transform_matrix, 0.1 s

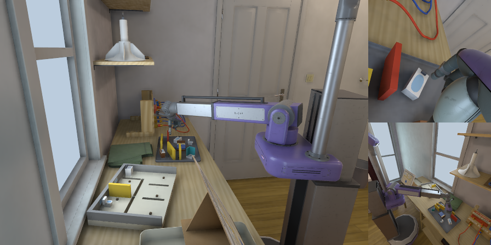R 633 -468 914, 0 0 -100, -30 -95 0, 50, tips 14 1 122, 15 94 121, 7 36 87, -8 32 78, -18 33 70. Base. Camera 424 1068 1471, 8 -95 -30, -100 -9 1
matrix: 0.953 -0.303 -0.001 0.633 -0.303 -0.953 0.004 -0.468 -0.002 -0.004 -1.000 0.914; gripper: 0.050; thumb: 0.014 0.001 0.122; index: 0.015 0.094 0.121; middle: 0.007 0.036 0.087; ring: -0.008 0.032 0.078; little: -0.018 0.033 0.070
base: 0.000 0.000 0.000

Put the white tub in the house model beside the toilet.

matrix: 0.945 -0.328 -0.002 0.616 -0.328 -0.945 0.005 -0.513 -0.003 -0.004 -1.000 0.909; thumb: 0.015 0.001 0.122; index: 0.015 0.094 0.122; middle: 0.006 0.036 0.086; ring: -0.008 0.032 0.077; little: -0.018 0.033 0.071
